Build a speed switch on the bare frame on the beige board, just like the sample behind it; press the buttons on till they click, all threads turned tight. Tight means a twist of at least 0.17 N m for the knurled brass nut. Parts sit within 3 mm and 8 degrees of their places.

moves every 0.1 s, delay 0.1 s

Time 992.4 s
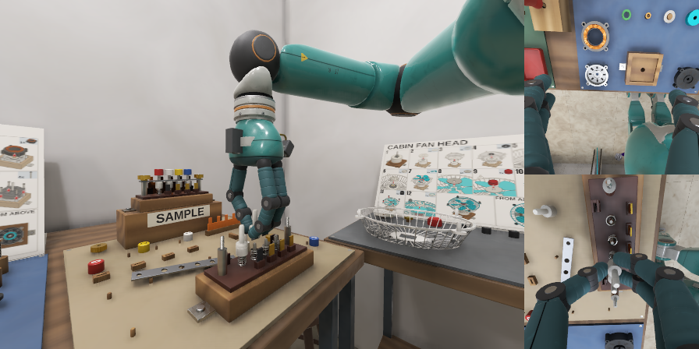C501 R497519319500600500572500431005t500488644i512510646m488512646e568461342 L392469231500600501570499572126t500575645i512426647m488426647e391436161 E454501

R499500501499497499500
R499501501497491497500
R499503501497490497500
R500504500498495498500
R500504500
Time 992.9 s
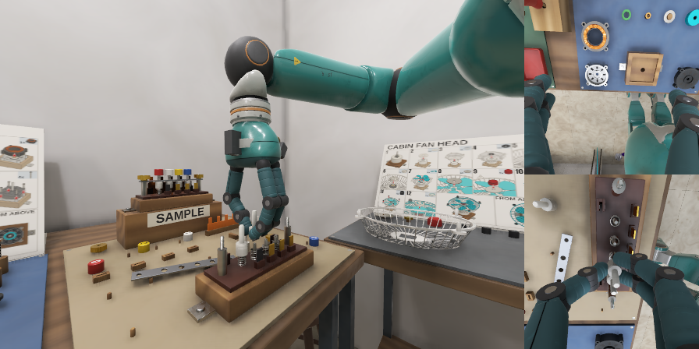C501 R497520320503600496579495439005t500488644i512510646m488512646e566463343 L392469231500600501570499572126t500575645i512426647m488426647e391436161 E454501

R500504500
R500503500
R500503500
R500503500
R500504500
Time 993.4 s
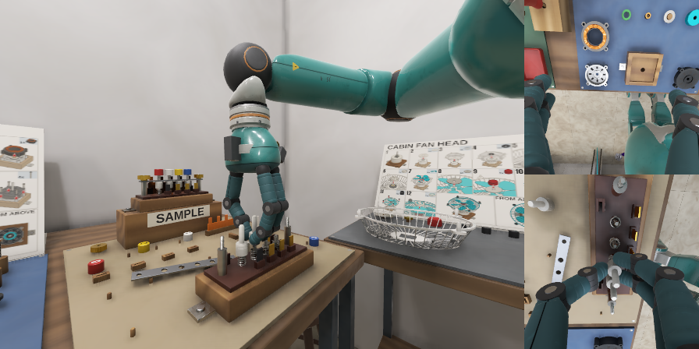C501 R497521320504600496579495439005t500488644i512510646m488512646e566463343 L392469231500600501570499572126t500575645i512426647m488426647e391436161 E454501

R500504500
R500504500
R500503499
hold
R500500500
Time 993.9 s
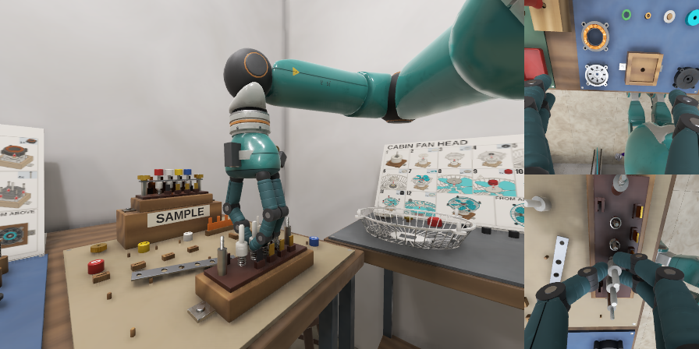C501 R497523319504600496579495439005t500488644i512510646m488512646e566464343 L392469231500600501570499572126t500575645i512426647m488426647e391436161 E454501

hold
hold
hold
Rt500503499i500498499m500497499
Rt500499500i500499500m500499500
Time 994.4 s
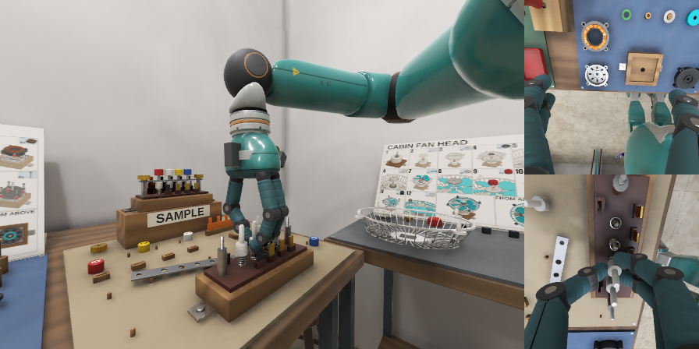C501 R497523320504600496579495439005t500488644i512510646m488512646e566464343 L392469231500600501570499572126t500575645i512426647m488426647e391436161 E454501

Rt500498500i500502500m500502500
Rt500498500i500503500m500503500
hold
Rt500499500
R500497500
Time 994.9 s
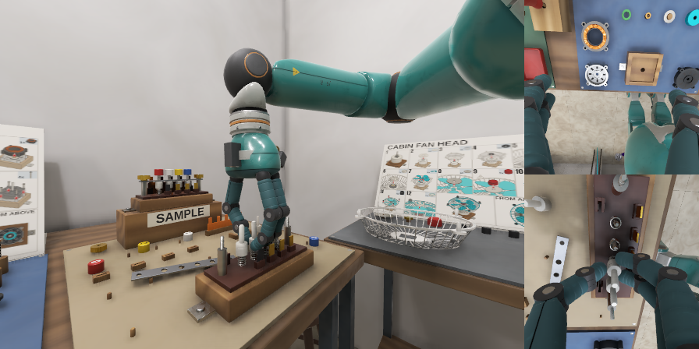C501 R497523320504600496579495439011t500486645i512513646m488515646e566464343 L392469231500600501570499572126t500575645i512426647m488426647e391436161 E454501

R500491500
R500481501t500499500i500502500
R500471502501501501500i500503500
R498471511501503501500t500498500
R495482527501504501500t500498501
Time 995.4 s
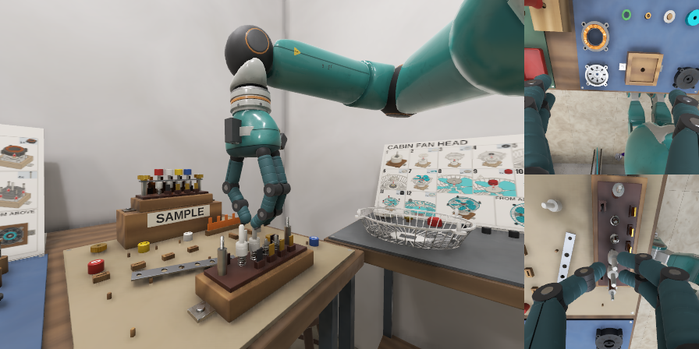C501 R496512322502600497578496437014t500484645i512515646m488515646e567460342 L392469231500600501570499572126t500575645i512426647m488426647e391436161 E454501

R493496538501504501500m500501501
R492509543501503501500
R492519541502503501500
R493525535502504501500
R495525525e498507502
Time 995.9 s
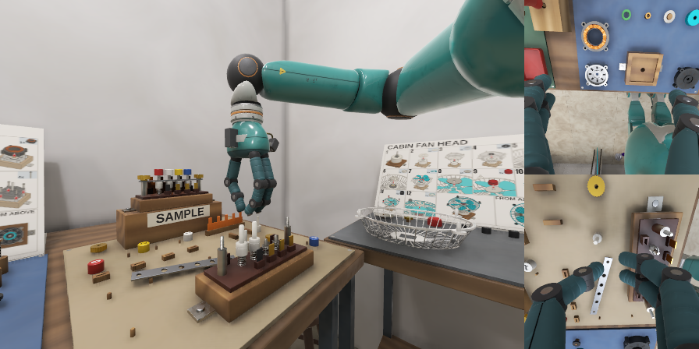C501 R492517342501600499573499432016t500483646i512516646m488516647e566463343 L392469231500600501570499572126t500575645i512426647m488426647e391436161 E454501

R498521514501502501500e499503501
R499513505
R500506501
R500501500501500500500
hold
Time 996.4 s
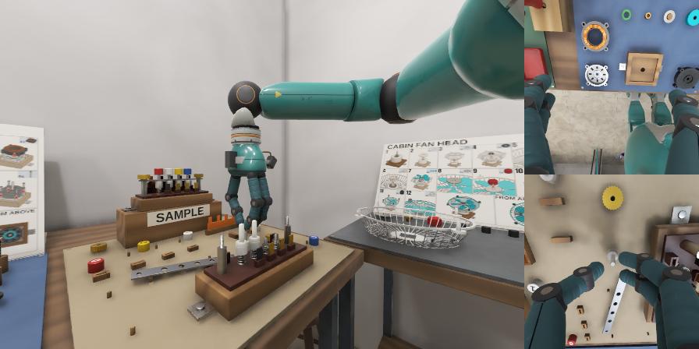C501 R492523346500600500572500431016t500483646i512516646m488516647e566464343 L392469231500600501570499572126t500575645i512426647m488426647e391436161 E454501

hold
R499506499t500498500i500502501m500502500
R499513500
R499519500
R499521500i500501500
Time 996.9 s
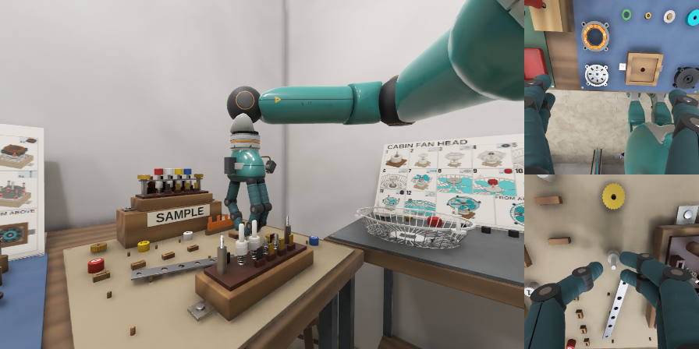C501 R492527346500600500572500431019t500481646i512517647m488517647e566465343 L392469231500600501570499572126t500575645i512426647m488426647e391436161 E454501

R499517500
R500511500
R500506500
hold
hold
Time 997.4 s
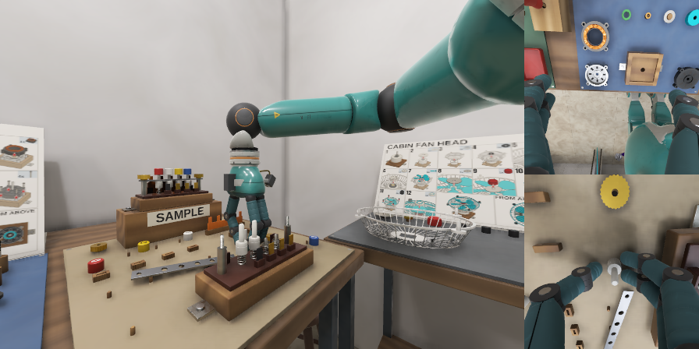C501 R491534346500600500572500431020t500481646i512518647m488518647e565468344 L392469231500600501570499572126t500575645i512426647m488426647e391436161 E454501

hold
Rt500506500i500494500m500494500
hold
Rm500494500
Rt500502499i500498499m500498499
Rt500505498i500496498m500496498
Rt500508497i500494498m500494498
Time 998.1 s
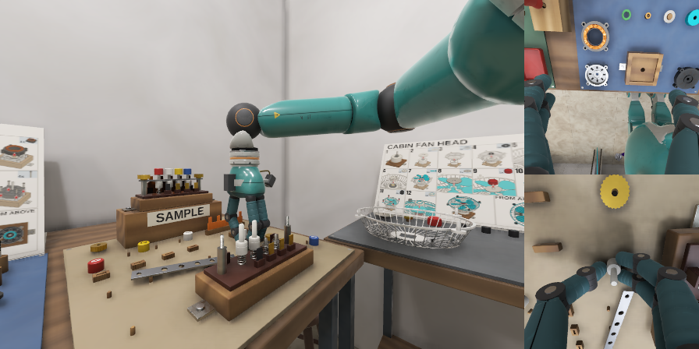C501 R491534346500600500572500431009t500486646i512513647m488513647e565468344 L392469231500600501570499572126t500575645i512426647m488426647e391436161 E454501

Rt500509497i500493498m500493498
hold
R500497500
R501491500
R502483496
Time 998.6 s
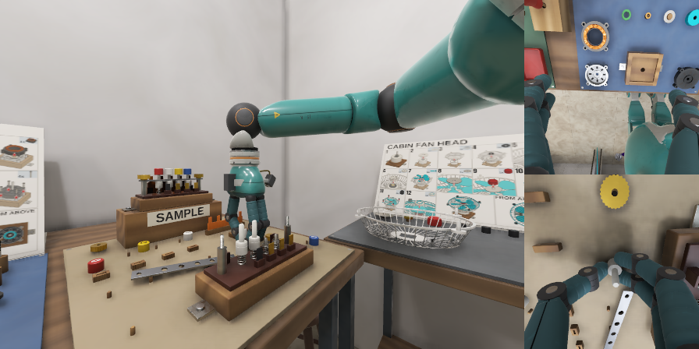C501 R491533346500600500572500431005t500489645i512511646m488511646e565468344 L392469231500600501570499572126t500575645i512426647m488426647e391436161 E454501

R505476488
R509473478
R513475470
R516479465
R516484464
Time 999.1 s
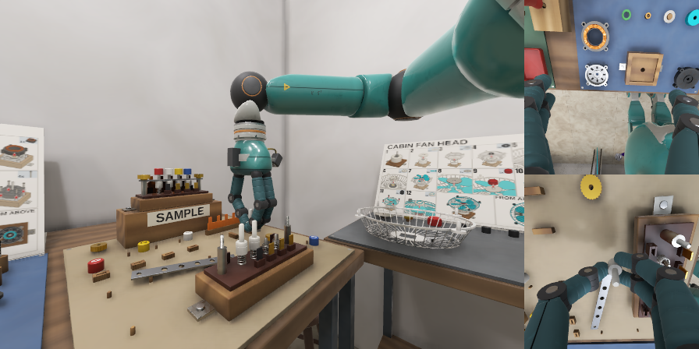C501 R495521337500600500572501431005t500489645i512511646m488510646e569462342 L392469231500600501570499572126t500575645i512426647m488426647e391436161 E454501

R513491470
R508500480
R504504489
Ri500493497
hold
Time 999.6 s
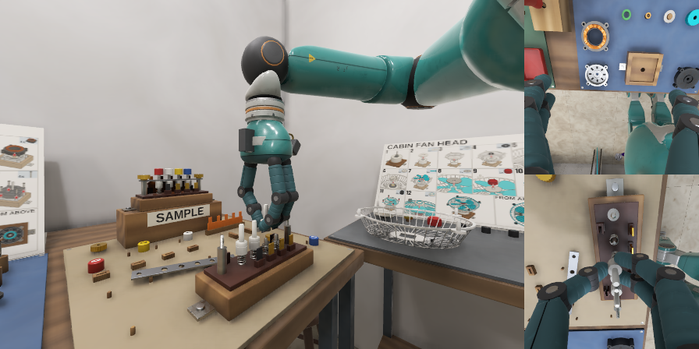C501 R501518324500600500572500431005t500489645i512511646m488510646e574458339 L392469231500600501570499572126t500575645i512426647m488426647e391436161 E454501

R500501500
hold
R500500500500497499500
R499500500499491499500
R499500500499487499500
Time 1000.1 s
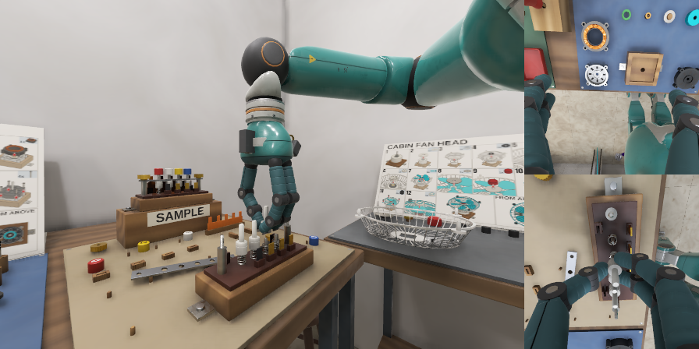C501 R501518324501600500574499433005t500489645i512511646m488510646e573459340 L392469231500600501570499572126t500575645i512426647m488426647e391436161 E454501

R499501500499486499500
R499502500500489499500
R500504500
R500505500
R500504500
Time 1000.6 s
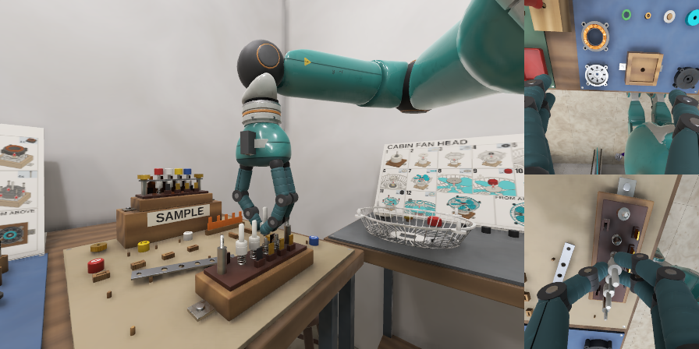C501 R500519324502600499585498447005t500489645i512511646m488510646e572460340 L392469231500600501570499572126t500575645i512426647m488426647e391436161 E454501

R500503500
R500503500
R500503500
R500504500
R500504500
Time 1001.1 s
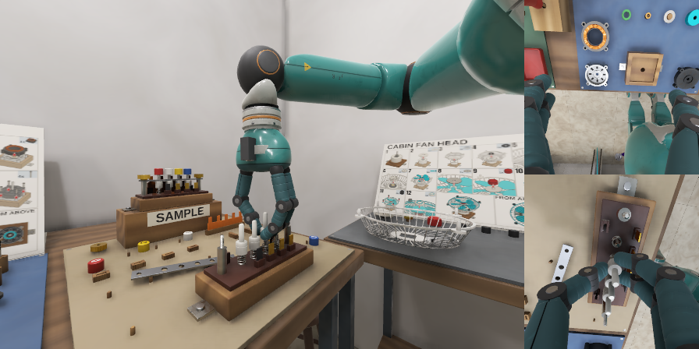C501 R501521324502600499585498447005t500489645i512511646m488510646e572461341 L392469231500600501570499572126t500575645i512426647m488426647e391436161 E454501

R500504500
R500503500
hold
hold
Rt500506498i500494498m500496499
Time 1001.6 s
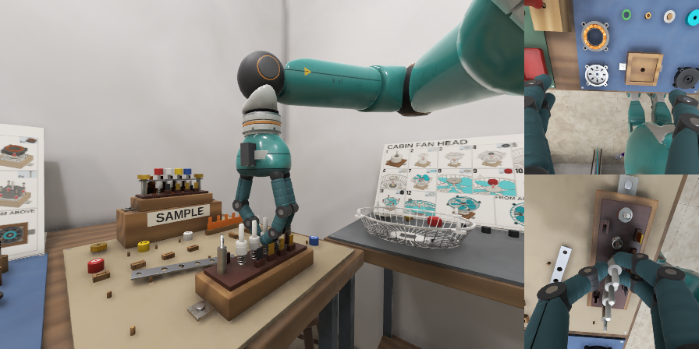C501 R501522324502600499585498447005t500489645i512511646m488510646e572461341 L392469231500600501570499572126t500575645i512426647m488426647e391436161 E454501

Rt500502499i500497499m500498499
Rt500499500i500501500m500501500
Rt500498500i500502500m500502500
Rt500497500i500503500m500504500
Ri500503500
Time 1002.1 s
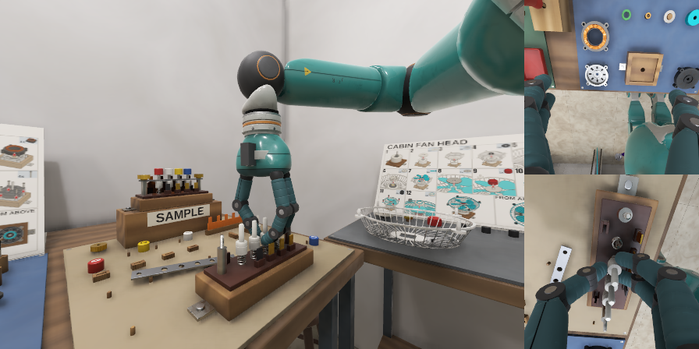C501 R501522324502600499585498447008t500487645i512512646m488512646e572461341 L392469231500600501570499572126t500575645i512426647m488426647e391436161 E454501

hold
Rm500502500
hold
R500495500m500502500
R500488500
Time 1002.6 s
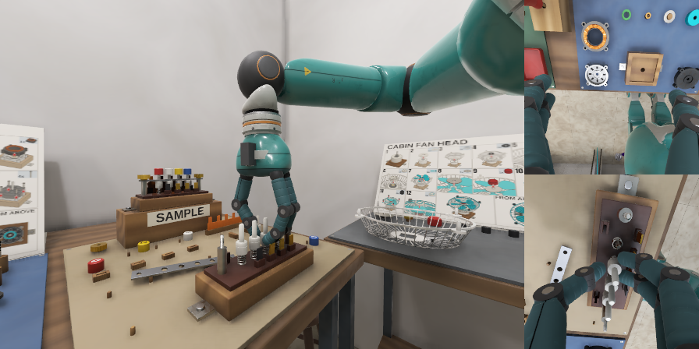C501 R501522324502600499585498447013t500485645i512515646m488514646e572461341 L392469231500600501570499572126t500575645i512426647m488426647e391436161 E454501

R500476501500501500500t500499500e501489498
R500467504i500501500e502486497
R499470518500502500500
R498482535500503500500t500499500
R497494546500503501500
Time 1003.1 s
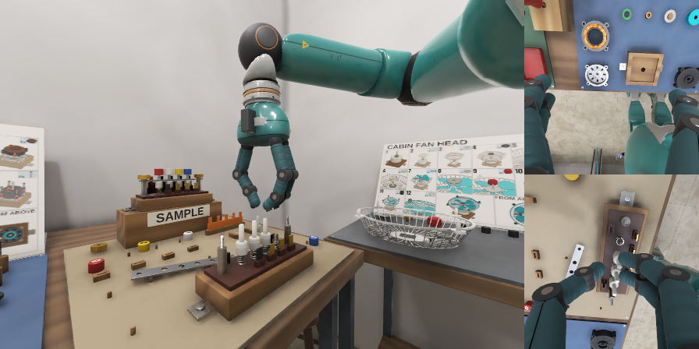C501 R500508332502600499583498444015t500484645i512516646m488516646e573456339 L392469231500600501570499572126t500575645i512426647m488426647e391436161 E454501

R497506548500503501500
R497510548
R496511548501502500500
R496511548501503500500
R496511548501503501500
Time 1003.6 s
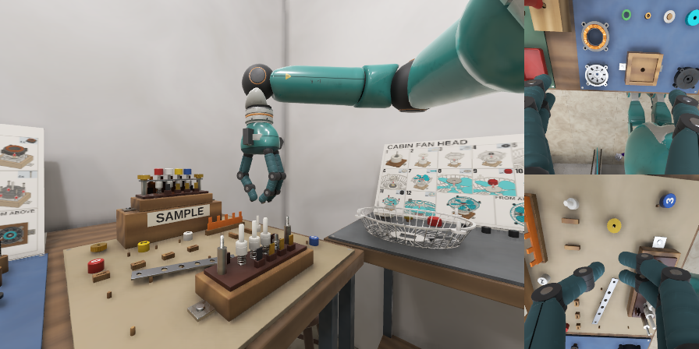C501 R498513358501600499580499440015t500483645i512516647m488516646e570461341 L392469231500600501570499572126t500575645i512426647m488426647e391436161 E454501

R497515545501503501500
R498519541501503500500
R498520528
R498518513
R499512504
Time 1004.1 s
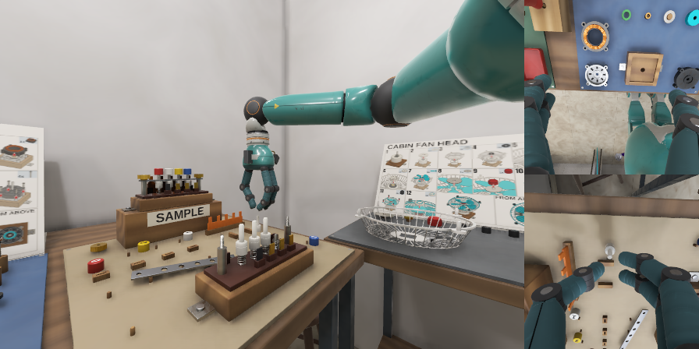C501 R497521375500600499578499438015t500483645i512516647m488516646e564466344 L392469231500600501570499572126t500575645i512426647m488426647e391436161 E454501

R500505500501501501500
hold
hold
R499506500t500498500i500502500m500502500
R499513501
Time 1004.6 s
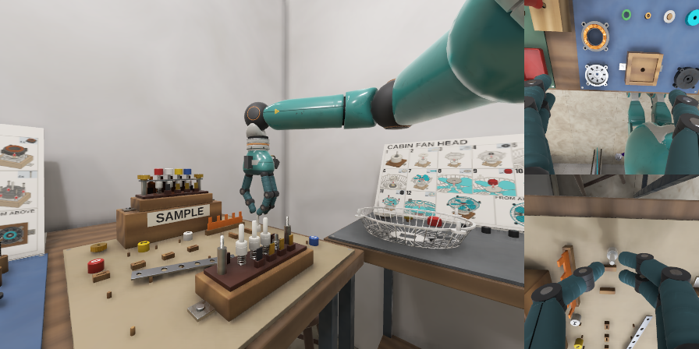C501 R497523376500600500578500437015t500483645i512516647m488516646e565467344 L392469231500600501570499572126t500575645i512426647m488426647e391436161 E454501

R499519501
R500521500
R500518500
R500512500
hold
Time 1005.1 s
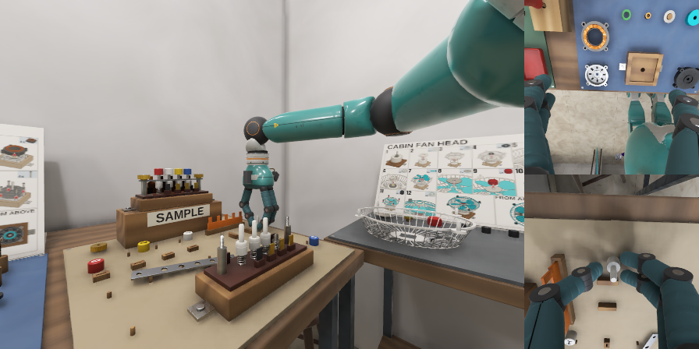C501 R497533376500600500578500437019t500481645i512518647m488517646e564470344 L392469231500600501570499572126t500575645i512426647m488426647e391436161 E454501

R500501500
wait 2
Rt500505500i500495500m500496500
hold
Ri500495500
Rt500505500i500495500m500496500
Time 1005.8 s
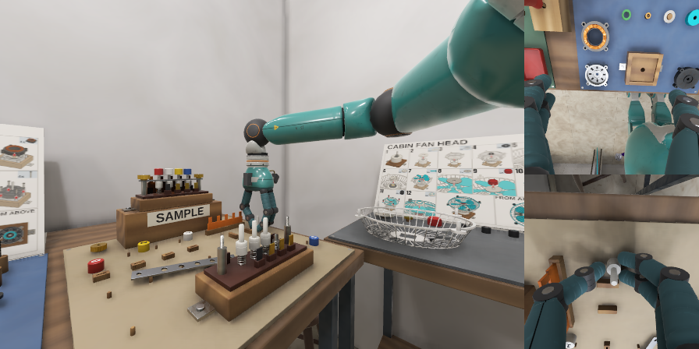C501 R497533376500600500578500437012t500485645i512514647m488515646e564471344 L392469231500600501570499572126t500575645i512426647m488426647e391436161 E454501

Ri500496500m500496500
Rt500501500i500499500m500501500
Rt500503498i500497498m500499499
Rt500506497i500495497m500496498
Rt500508496i500494497m500494498
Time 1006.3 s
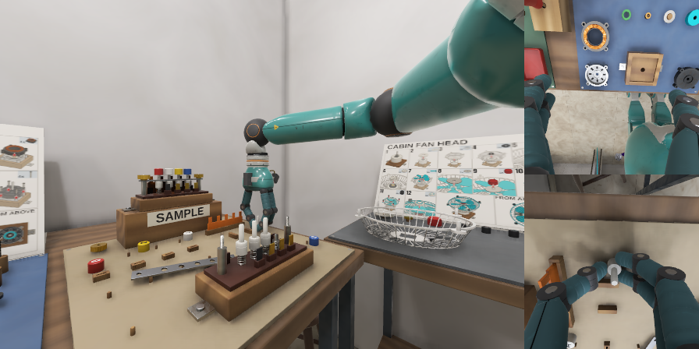C501 R497533376500600500578500437007t500488645i512511646m488513646e564471344 L392469231500600501570499572126t500575645i512426647m488426647e391436161 E454501

hold
R500496500
R500490499
R501481493t500506498
R503473481500501500500
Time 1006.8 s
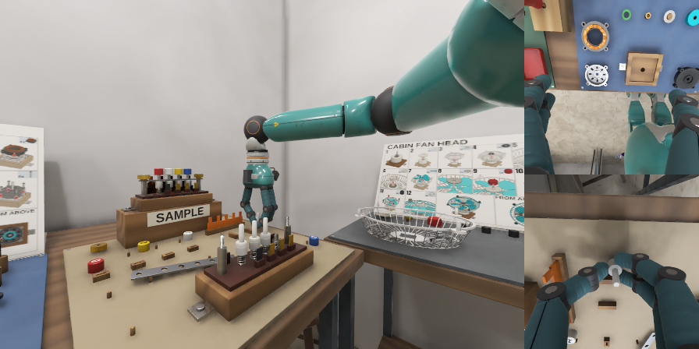C501 R497531375500600500578500437006t500489644i512511646m488512646e564470344 L392469231500600501570499572126t500575645i512426647m488426647e391436161 E454501

R506472468500502499500e515480494
R508477459500502499500
R508480454500502500500
R508483451499502500500
R508483451499502500500
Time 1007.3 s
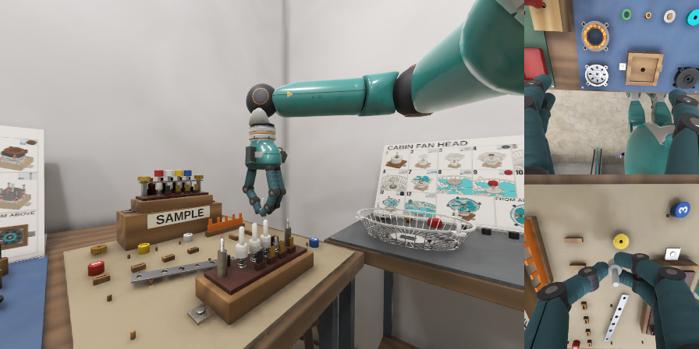C501 R500519355500600501575501434006t500489645i512511646m488512646e572462340 L392470231500600501570499572126t500575645i512426647m488426647e391436160 E454501

R509483451499502500500
R509489453499502500500
R508500456499502500500
R505511467499502500500
R502517484
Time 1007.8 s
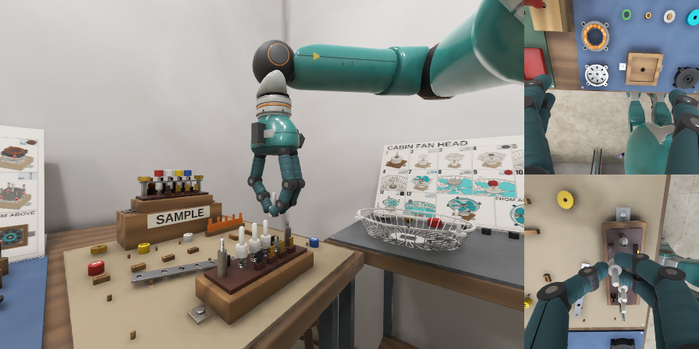C501 R505514330500600501573501432006t500489645i512511646m488512646e579455336 L392470231500600501570499572126t500575645i512426647m488426647e391436160 E454501

R500515495
R500508499
hold
hold
hold
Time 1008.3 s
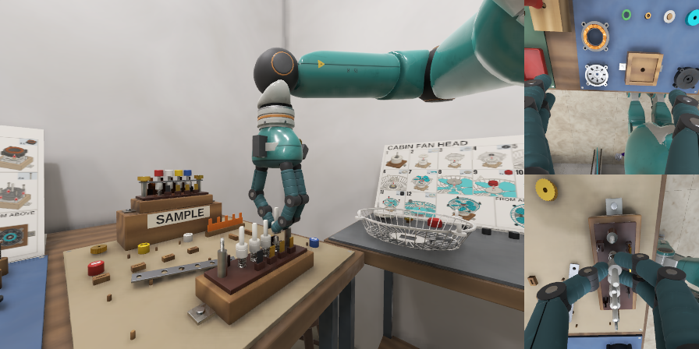C501 R505519328500600500572500431006t500489645i512511646m488512646e579456336 L392470231500600501570499572126t500575645i512426647m488426647e391436160 E454501

R499500500500497500500
R499500501499492499500
R500501501499487499500
R500501500499485500500
R500502500499489500500i500495499m500494498
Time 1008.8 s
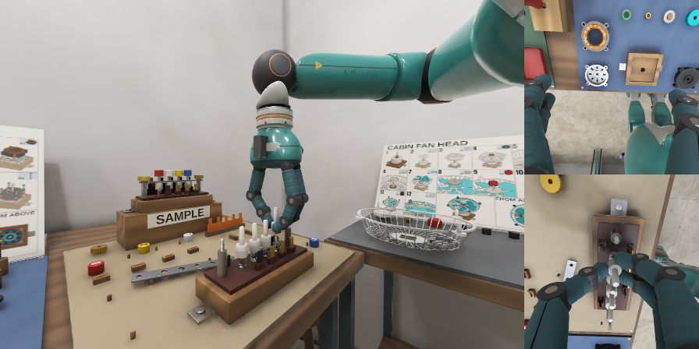C501 R505519328501600499581499442006t500489645i512511646m488512646e579457337 L392470231500600501570499572126t500575645i512426647m488426647e391436160 E454501

R500502500
R500503500
R500503500
R500503500500499500500t500504499i500497499m500496499
R500503500
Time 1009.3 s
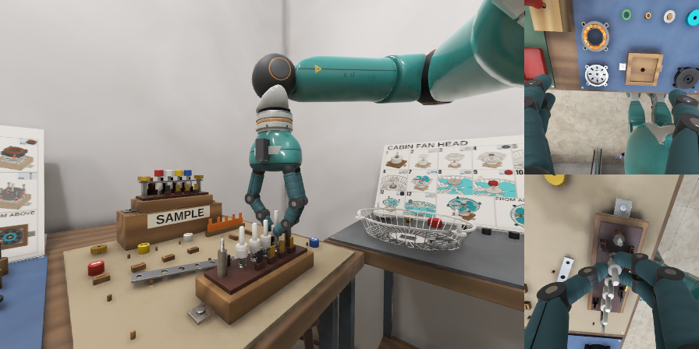C501 R505521328501600498585498447006t500489645i512511646m488512646e578457337 L392470231500600501570499572126t500575645i512426647m488426647e391436160 E454501

R500503500500500500500
R500504500t500505498
R500504500
R500504500
R499503500
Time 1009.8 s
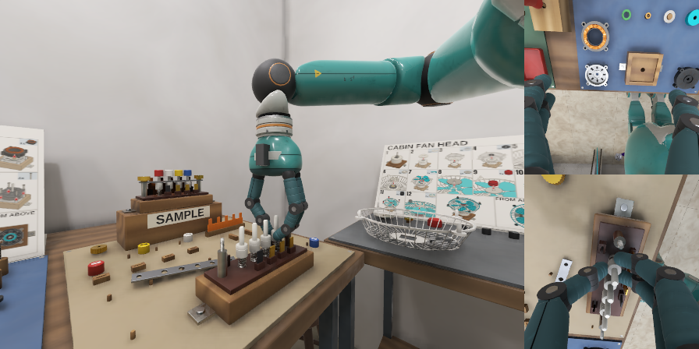C501 R505523328501600498585498448006t500488645i512511646m488512646e578458337 L392470231500600501570499572126t500575645i512426647m488426647e391436160 E454501

hold
R500500500
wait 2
Rt500502499i500498499m500498499
Rt500501500i500499500m500499500
Rt500498500i500502500m500502500
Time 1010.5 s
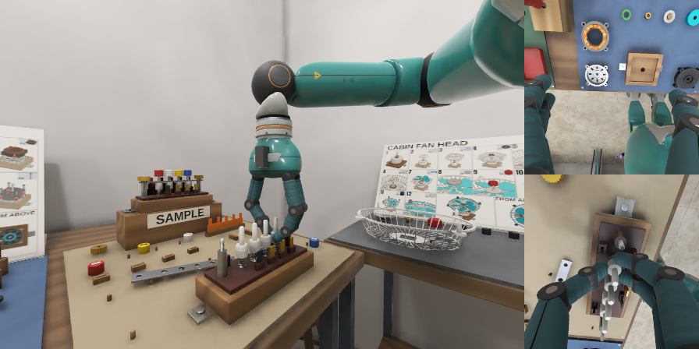C501 R505523328501600498585498448007t500488645i512511646m488512646e578458337 L392470231500600501570499572126t500575645i512426647m488426647e391436160 E454501

Rt500497500i500503500m500503500
Rt500497500i500504500m500504500
hold
hold
hold
R500497500
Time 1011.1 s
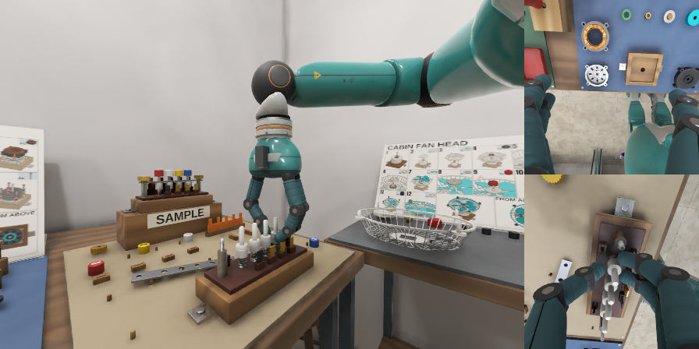C501 R505523328501600498585498448013t500484645i512515647m488515646e578458337 L392470231500600501570499572126t500575645i512426647m488426647e391436160 E454501

R500492500m500502500
R500487500t500499500m500501500
R500485500
R500488500i500501500m500499500
Rt500499500
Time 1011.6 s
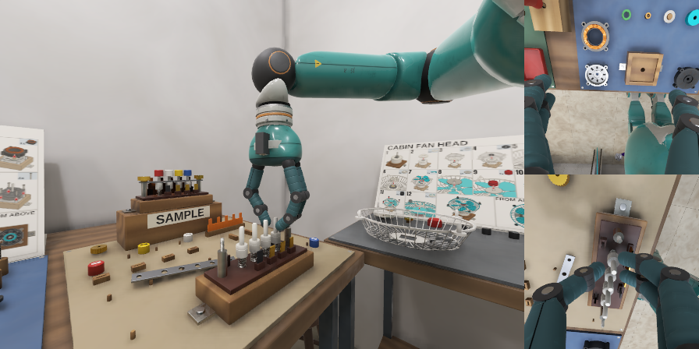C501 R505518328501600498585498448015t500484645i512515647m488516646e578457337 L392470231500600501570499572126t500575645i512426647m488426647e391436160 E454501

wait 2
Rt500497501i500503501m500503501
Rt500483505i500517504m500517505
Rt500466506i500537505m500533505
Rt500451500i500545501m500548501
Rt500458496i500543496m500540497
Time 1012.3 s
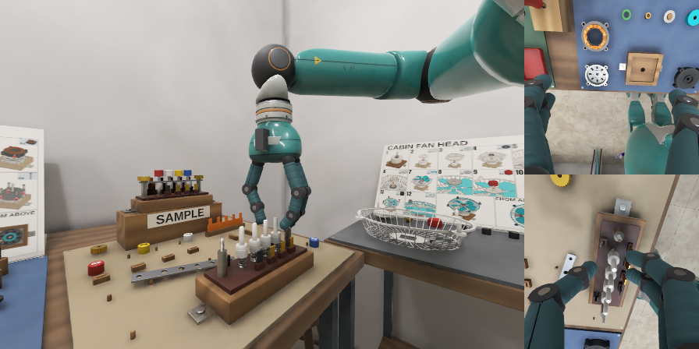C501 R505517328501600498585498448059t500461651i512539652m488536652e578456337 L392470231500600501570499572126t500575645i512426647m488426647e391436160 E454501

Rt500474495m500529495
Rt500486496m500515496
hold
Ri500502499
R500498500t500508499i500493499m500492499
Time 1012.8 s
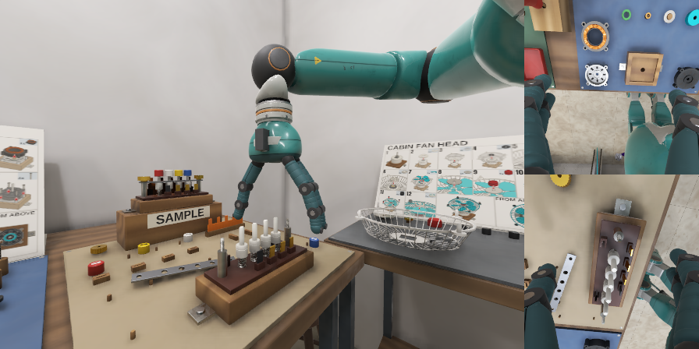C501 R505517328501600498585498448126t500425646i512573647m488573647e578456337 L392470231500600501570499572126t500575645i512426647m488426647e391436160 E454501

R500495500t500512500i500489500m500488500
R500493500500501500500t500511500i500489500
R500493500t500509500i500489500m500489500
R498493500500501500500t500508500i500489500m500489500
R494493500500502500500i500489500m500489500
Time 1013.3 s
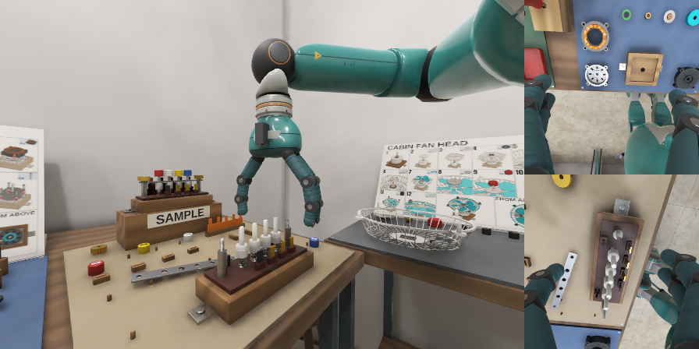C501 R505514328501600498585498447106t500437646i512561647m488561647e578456336 L392470231500600501570499572126t500575645i512426647m488426647e391436160 E454501

R490492499500504500500t500506500i500489500m500489500
R486492499500505500500t500506500i500489498m500489498e484505508
R484492499500505500500t500507500i500489494m500489494e481504508
R484492498500505499500t500508499i500488488m500488488
R483494498500506499500t500509498i500488486m500488486
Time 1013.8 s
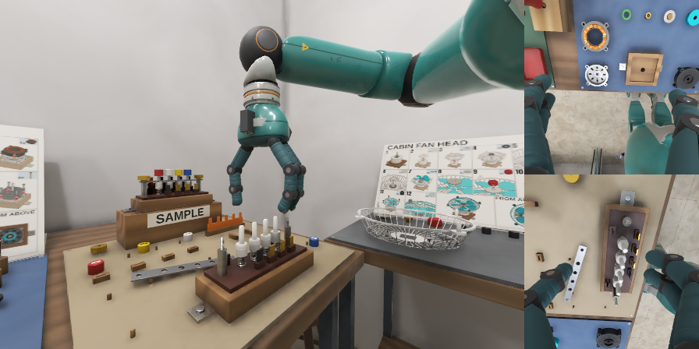C501 R498509328501600498580498441076t500448646i512541643m488541644e570458341 L392469231500600501570499572126t500575645i512426647m488426647e391436161 E454501

R480497499500506500500t500509495i500489489m500489489
R479499499500506500500t500509491i500489494m500490494
R479500498500506500500t500510488i500490498m500490498
R478501498499506500500t500511488i500495500m500494500
R479502498500507500500t500510492i500495500m500495500
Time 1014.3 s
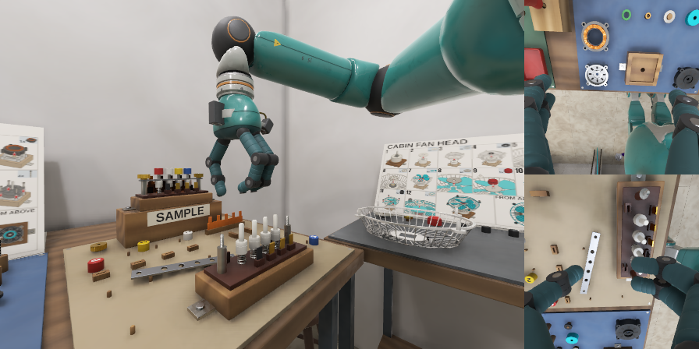C501 R488507327502600498574497433047t500462638i512526631m488526631e559461344 L392469231500600501570499572126t500575645i512426647m488426647e391436161 E454501

R480503498500507500500t500508496i500496500m500496500
R480505498500506500500t500506499
R480506499500506500500t500505500
R481506499500506500500i500500499m500500499
R484509499500506500500t500504499i500499499m500499499
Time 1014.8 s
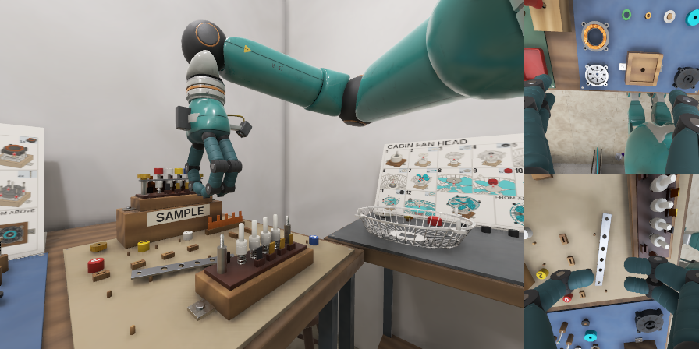C501 R476510326502600497564497423028t500475630i512520631m488520631e545465347 L392469231500600501570499572126t500575645i512426647m488426647e391436161 E454501

R490515499500506500500t500503500i500499500m500499500
R495519499500506500500t500501499m500499500
R496520500500506500500t500502499i500497500m500497500
R497519500500506500500t500501500i500499500m500499500
R497516500500505500500t500503499i500498499m500498499
